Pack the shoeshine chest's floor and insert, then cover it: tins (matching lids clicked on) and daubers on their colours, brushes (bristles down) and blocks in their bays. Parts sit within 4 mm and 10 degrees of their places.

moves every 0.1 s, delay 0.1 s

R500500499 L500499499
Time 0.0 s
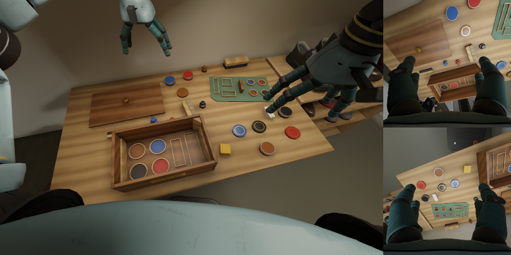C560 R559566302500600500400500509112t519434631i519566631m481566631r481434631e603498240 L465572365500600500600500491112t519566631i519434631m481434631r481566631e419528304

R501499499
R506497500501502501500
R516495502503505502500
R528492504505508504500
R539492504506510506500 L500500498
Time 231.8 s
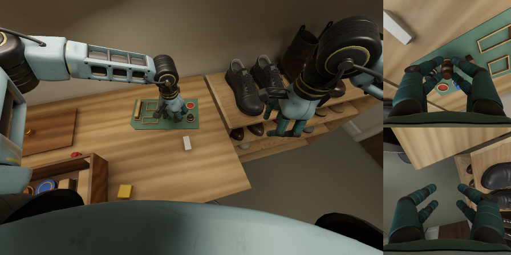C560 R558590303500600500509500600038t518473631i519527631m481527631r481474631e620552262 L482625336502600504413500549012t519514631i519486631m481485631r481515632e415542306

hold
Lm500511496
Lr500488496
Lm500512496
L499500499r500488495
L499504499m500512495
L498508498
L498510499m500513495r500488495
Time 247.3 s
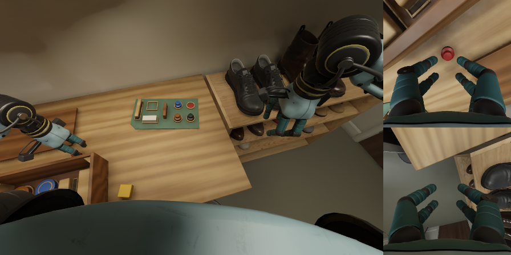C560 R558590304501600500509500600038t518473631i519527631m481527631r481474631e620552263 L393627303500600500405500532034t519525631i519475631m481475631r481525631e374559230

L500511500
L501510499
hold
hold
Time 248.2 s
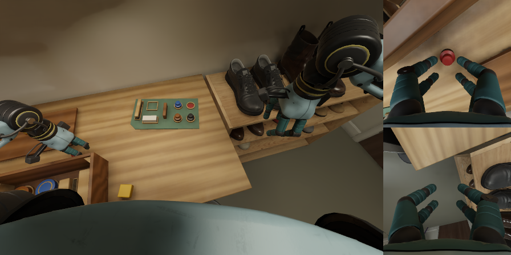C560 R558590304501600500509500600038t518473631i519527631m481527631r481474631e620552263 L393632303500600500405500532034t519525631i519475631m481475631r481525631e374559231

Lt500497500i500504500m500503500r500496500
Lt500496500i500505500m500504500r500495500
L500500499t500496500r500496500
Lt500496500r500495500
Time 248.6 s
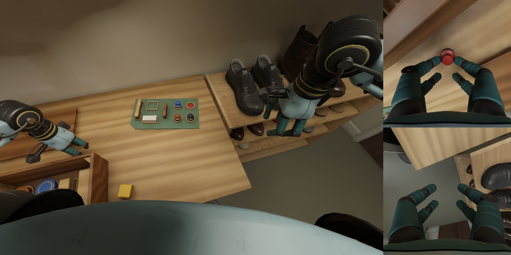C560 R558590304501600500509500600038t518473631i519527631m481527631r481474631e620552263 L393632303500600500405500532018t519517631i519483631m481483631r481517631e374559231

Lt500499500i500503499r500498500
L500499499t500496499i500507497m500505498r500494498
L500495499t500493497i500512495m500510496r500490496
L501489499t500492497i500513495m500510496r500490496
L504481500t500491497m500508497r500492497
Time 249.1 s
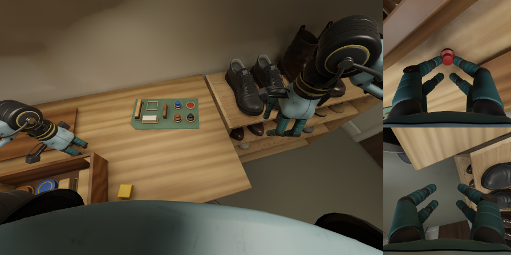C560 R558590304501600500509500600038t518473631i519527631m481527631r481474631e620552263 L393631303500600500405500532015t519516631i519485631m481490629r481509629e374559231

L508476503i500513495
L517475509
L528477515500499500500
L540481522
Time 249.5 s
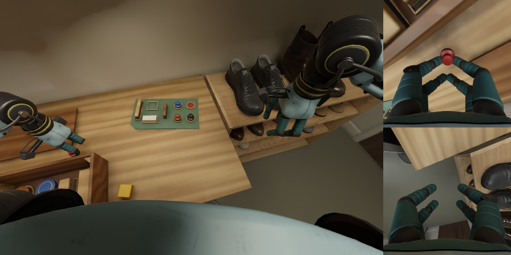C560 R558590304501600500509500600038t518473631i519527631m481527631r481474631e620552263 L396624305500600500405500532014t519516630i519485631m481493628r481506628e373558234

L550485527
L556490530500499500500
L559493532
L560495532500499499500e515474570
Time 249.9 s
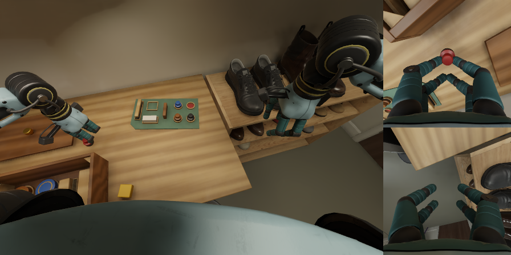C560 R558590304501600500509500600038t518473631i519527631m481527631r481473631e620552263 L414619314499600500405499531014t519516630i519485631m481493628r481506628e373551254

L560496532500499499500e521473569
L560496533
L560497533501498499500
L561496533
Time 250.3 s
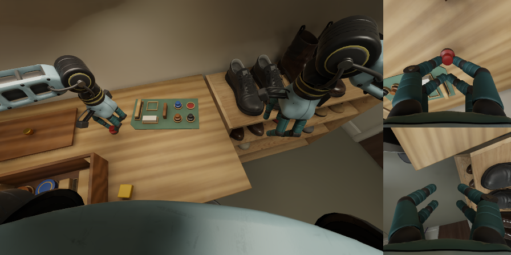C560 R558590304501600500509500600038t518473631i519527631m481527631r481473631e620552263 L432618324499600499405499530014t519516630i519485631m481493628r481506628e379544273

L561497533501498499500
L561497533
L560497533501499499500e552494545
L560496533501499499500e555497540
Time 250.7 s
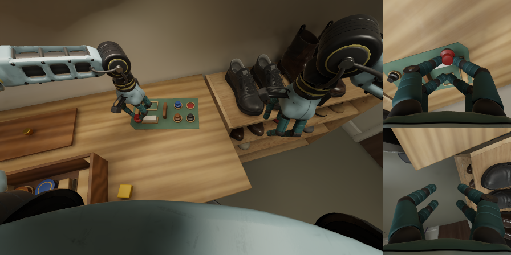C560 R558590304501600500509500600038t518473631i519527631m481527631r481473631e620552263 L455616337499600499404499528014t519516630i519485631m481493628r481506628e399539296

L560496533501499499500e556499534
L560497533501499499500
L560498534501499499500
L558500533
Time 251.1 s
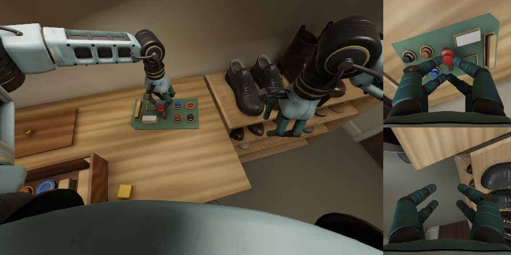C560 R558590303501600500509500600038t518473631i519527631m481527631r481474631e619552263 L476616349499600499404499527014t519516630i519485631m481493628r481506628e419540307

L556502531501499499500
L548506526502499499500
L538510521
L523518514
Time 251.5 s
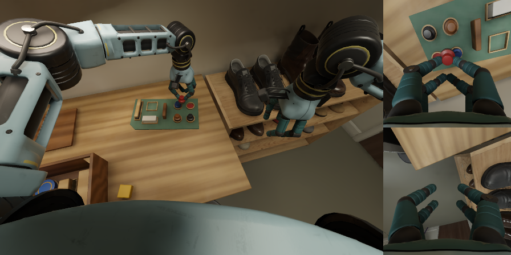C560 R558590303501600500509500600038t518473631i519527631m481527631r481474631e619552262 L493616358499600498403500526014t519516630i519485631m481493628r481506628e436544311

L511523508
L503522504
L499517501
hold
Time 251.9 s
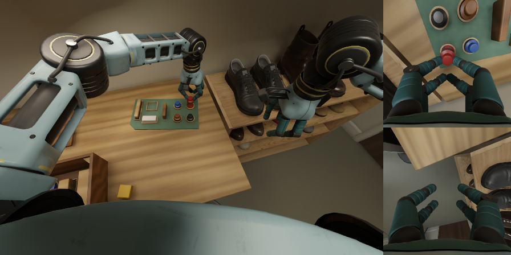C560 R558590303500600500509500600038t518473631i519527631m481527631r481473631e619552262 L500624362500600500403500525014t519516630i519485631m481493628r481506628e446550311

hold
L499500499
hold
hold
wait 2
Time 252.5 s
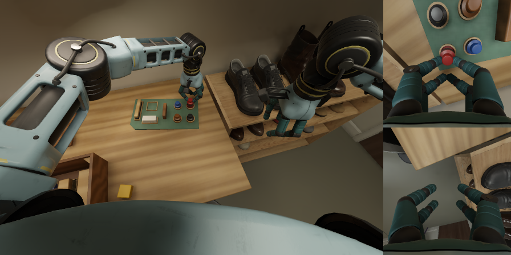C560 R558590303500600500509500600038t518473631i519527631m481527631r481473631e619552262 L500626362500600500403500525014t519516630i519485631m481493628r481506628e445551311

L497499499
hold
hold
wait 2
L499504498
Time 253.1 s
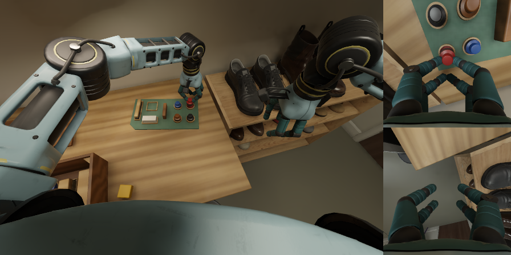C560 R558590303500600500509500600038t518473631i519527631m481527631r481474631e619552262 L499626362500600500403500525014t519516630i519485631m481493628r481506628e445551311

L499508498
L499511498
L499510499
L499509499
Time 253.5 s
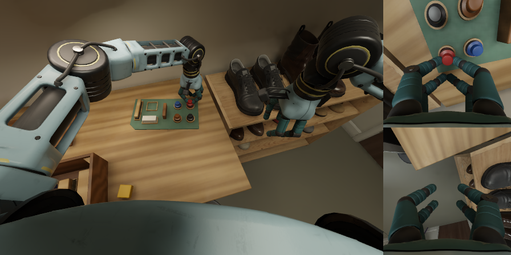C560 R558590303500600500509500600038t518473631i519527631m481527631r481474631e619552262 L499629362500600500403500525014t519516630i519485631m481493628r481506628e446552311

L499507499
hold
L499502499
hold
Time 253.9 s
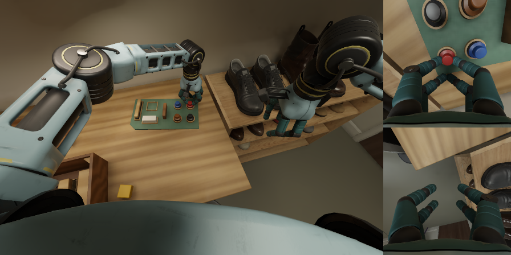C560 R558590303500600500509500600038t518473631i519527631m481527631r481474631e619552262 L499631362500600500403500525014t519516630i519485631m481493628r481506628e446554311

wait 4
Lt500496499i500506498m500502499r500498499
L499499498t500501500i500500501m500499500r500499500
Lt500502500i500498500m500498500r500502500
L499498499t500504500i500496500m500496500r500505500
L499494499t500505500i500494499m500492501r500510501
L499487499i500494500m500490502r500511502
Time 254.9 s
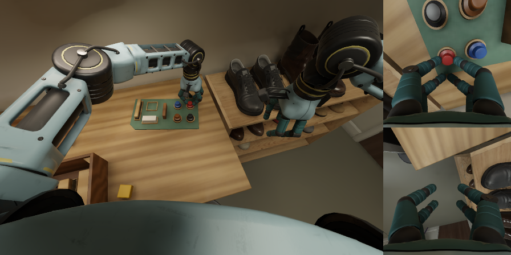C560 R558590303500600500509500600038t518473631i519527631m481527631r481474631e619552262 L499631362500600500403500525022t519520631i519481631m481489628r481510628e446553311

L498479499t500502500i500496500m500491502r500510502
L495472499i500499500m500493502r500507502
L485471498
L472472497r500503501
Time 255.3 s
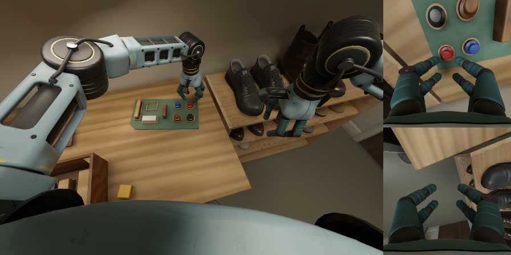C560 R558590303500600500509500600038t518473631i519527631m481527631r481474631e619552262 L498622362500600501403500526028t519522631i519478631m481480630r481520630e442548311

L456475496
L445477496
L437479495
L434481495
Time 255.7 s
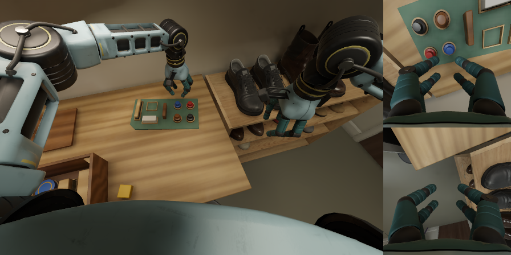C560 R558590303500600500509500600038t518473631i519527631m481527631r481474631e619552262 L481614361500600501403500525028t519522631i519478631m481479631r481521631e426542309

L433483494e451489483
L433484495e454491480
L433484495e457490477
L433484495e460494476
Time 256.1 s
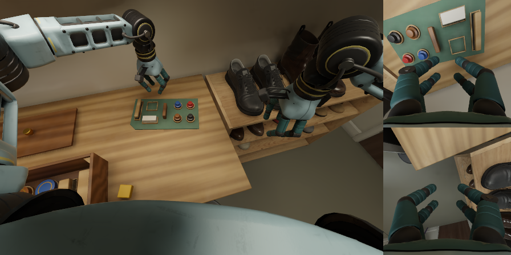C560 R558590303500600500509500600038t518473631i519527631m481527631r481474631e620552262 L458608360501600501403500525028t519522631i519478631m481479631r481522631e408538302

L433484494
L433484494
L433484495
L434484495
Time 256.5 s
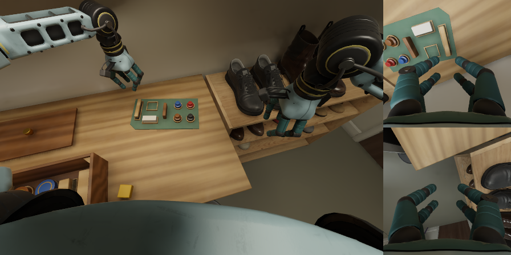C560 R558590303500600500509500600038t518473631i519527631m481527631r481473631e620552262 L435603358501600501403500525028t519522631i519478631m481479631r481522631e395538293

L435484495
L438485495
L445486496
L454488496
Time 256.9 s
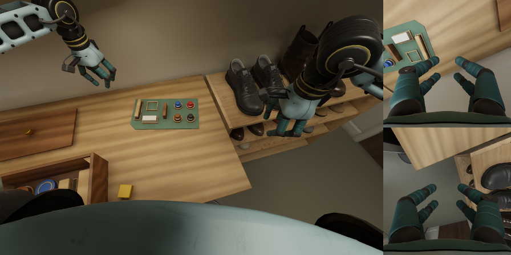C560 R558590304500600500509500600038t518473631i519527631m481527631r481473631e620552263 L414597357501600500403501526028t519522631i519478631m481479631r481522631e387539285

L467492497
L479495497
L490497498
hold
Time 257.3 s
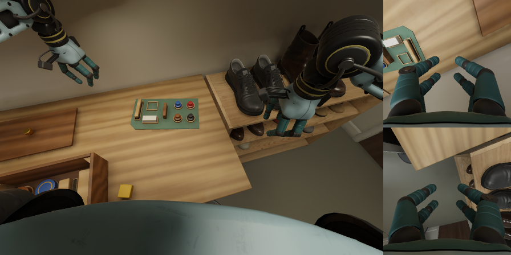C560 R558590304501600500509500600038t518473631i519527631m481527631r481474631e620552263 L405595357500600500403500526028t519522631i519478631m481479631r481522631e385539282

hold
L500499499
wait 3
L501499499
L502499499
hold
hold
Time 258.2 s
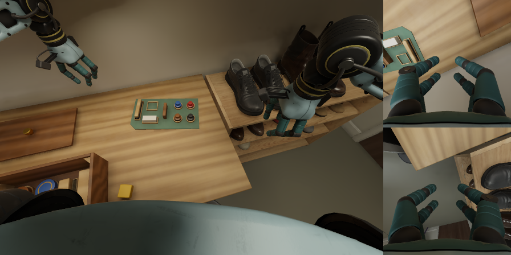C560 R558590304501600500509500600038t518473631i519527631m481527631r481474631e620552263 L405595357500600500403500525028t519522631i519478631m481479631r481522631e385539282

hold
B500501501
B498506506
B494517516
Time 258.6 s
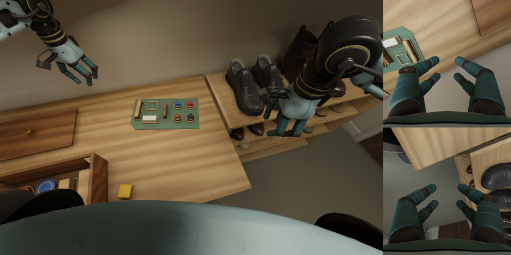C560 R558590303500600500509500600038t518473631i519527631m481527631r481474631e619552262 L405595357500600500403500525028t519522631i519478631m481479631r481522631e384539282

B489530529
B484541540
B480550549
B477556555
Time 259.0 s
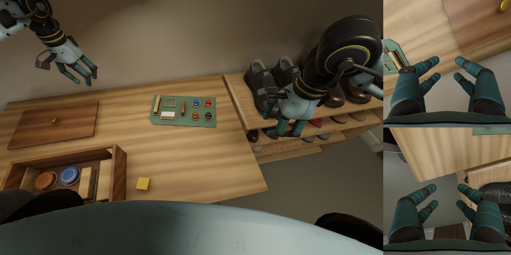C560 R557590303500600500509500600038t518473631i519527631m481527631r481474631e619552262 L404595356500600500403500525028t519522631i519478631m481479631r481522631e384539281

B476560558
B475561559
B476559558
B477555555
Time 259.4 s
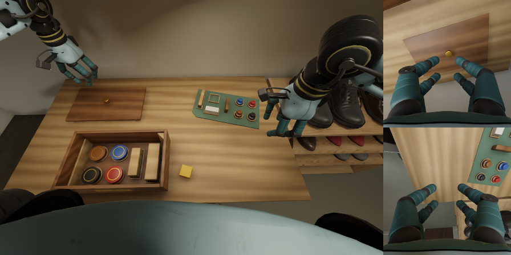C560 R558590303501600500509500600038t518473631i519527631m481527631r481474631e620552262 L405595356500600500403500525028t519522631i519478631m481479631r481522631e386539282

B481548548
B484540539
B489528528
B494516516
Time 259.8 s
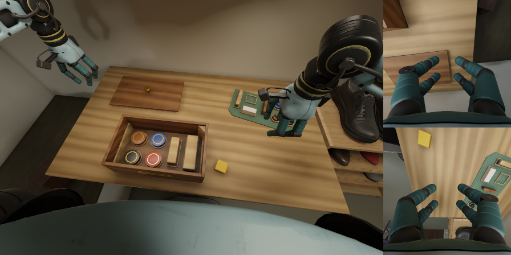C560 R559590304501600500509500600038t518473631i519527631m481527631r481474631e622552262 L406595357501600500403500525028t519522631i519478631m481479631r481522631e387539283

hold
hold
hold
hold
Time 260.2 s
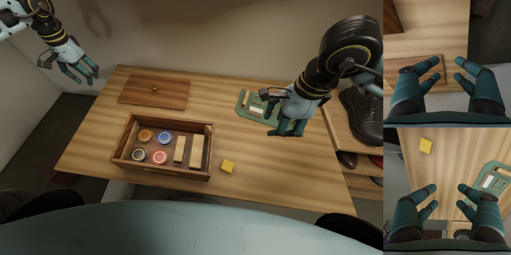C560 R558590304500600500509500600038t518473631i519527631m481527631r481473631e620552262 L405595357500600500403500526028t519522631i519478631m481479631r481522631e385539282

hold
hold
hold
hold
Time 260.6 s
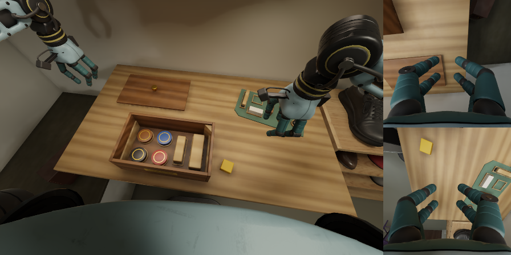C560 R558590304501600500509500600038t518473631i519527631m481527631r481474631e620552263 L405595357500600500403500525028t519522631i519478631m481479631r481522631e386539282

R497504497500499500500t500499500m500501500r500499500
R491509493500497500500
R481519487500493500500
R473527481500489500500
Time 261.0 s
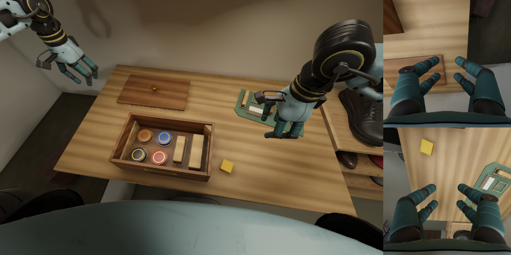C560 R555593302501600500506500600039t518472631i519527631m481527631r481473631e619553264 L405595357500600500403500525028t519522631i519478631m481479631r481522631e385539282

R464535476500484501500
R460540473500481501500
R459543473500479501500
R461544474500479501500
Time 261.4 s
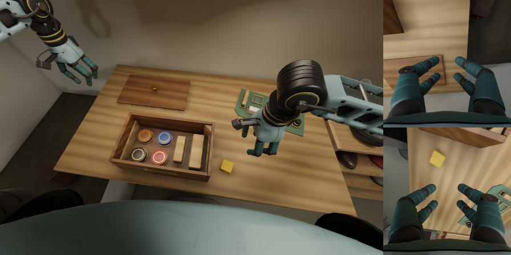C560 R544604295501600500488500599039t518472631i519527631m481527631r481473631e616558269 L405595357500600500403500525028t519522631i519478631m481479631r481522631e385539282

R466541478500483501500
R474538482500487501500
R484535488500492501500
R493533493
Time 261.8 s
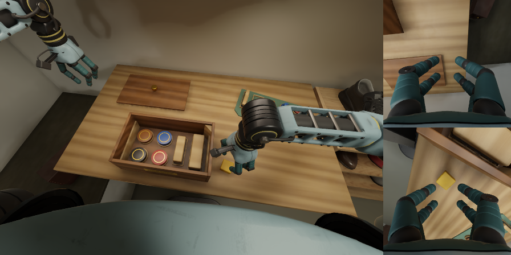C560 R532619288501600500468501595039t518472631i519527631m481527631r481473631e608567276 L405595357500600500403500525028t519522631i519478631m481479631r481522631e385539282

R498526496
R501519498
R501510499
hold
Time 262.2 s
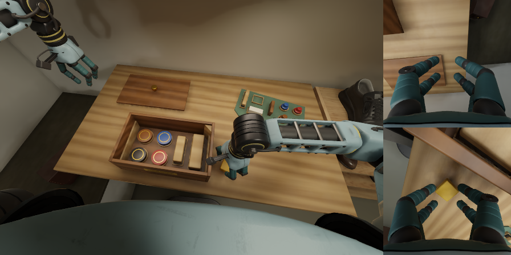C560 R531628287500600499466501594039t518472631i519527631m481527631r481473631e606571276 L405595357500600500403500525028t519522631i519478631m481479631r481522631e385539282

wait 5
R501500500
hold
hold
hold
